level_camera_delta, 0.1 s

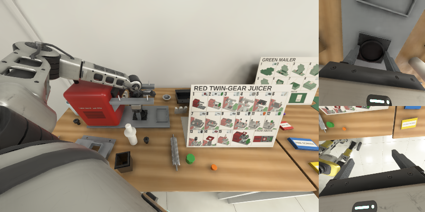R 432 154 55, 0 100 0, 99 0 15, 110. L -115 478 416, 0 100 0, 1 0 -100, 69. Base. Head 31 45. Camera 512, 0 71 71, 100 0 0

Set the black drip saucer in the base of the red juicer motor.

R500500500 L500500500500500500513 B500500500 E500499
